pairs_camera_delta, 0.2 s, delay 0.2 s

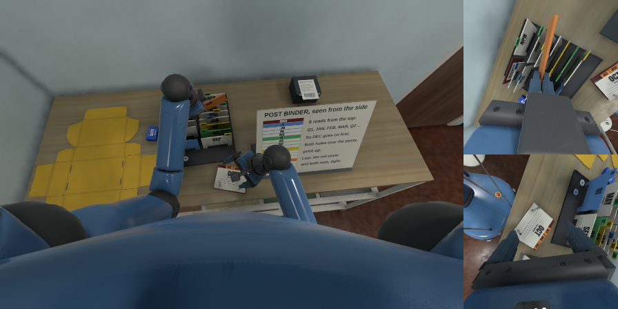R 13 67 754, -48 25 84, -56 -83 -7, 94. L -117 -175 770, 12 -2 99, 42 90 -3, 7. Base. Head 0 66. Camera 855, 0 -41 -91

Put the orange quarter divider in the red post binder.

R: position x=-21 y=-26 z=-30 rotation rx=+23.4 ry=-19.9 rz=-10.2 | L: position x=+12 y=+125 z=-34 rotation rx=-15.6 ry=+13.9 rz=-28.4 grip=-7 | base forward=+0 left=+0 turn_left=+0.0
